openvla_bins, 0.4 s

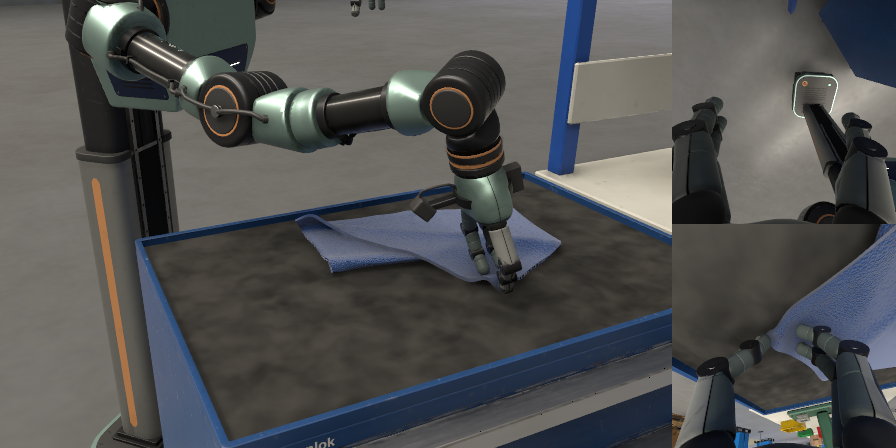R 197 56 807, 27 82 51, -19 -47 86, 27, tips 0 -23 146, 12 20 147, -12 21 147. L 67 -472 1436, 1 92 39, -35 37 -86, 126, tips 0 75 145, 12 -74 147, -12 -74 147. Camera 1350, -1 -92 -39

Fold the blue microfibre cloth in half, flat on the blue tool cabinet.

128 126 133 128 128 128 23 128 133 128 128 123 128 128 123 128 128 128 128 128 128 128 255 128 128 128 128 128 128 128 128 128
